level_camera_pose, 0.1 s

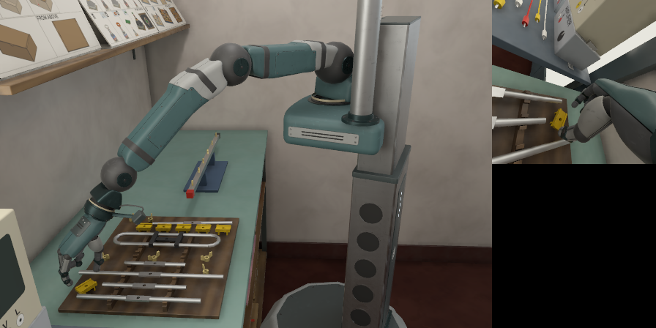R -378 562 740, -12 99 11, -69 0 -72, 30, tips 15 16 124, 15 78 125, 6 44 75. Base. Camera 623, -1 39 92, 100 3 0
R406640435488599511431500428030t500500500i500500500m500500500 B500500500

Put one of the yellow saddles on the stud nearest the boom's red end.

R406645435487599512432500427030
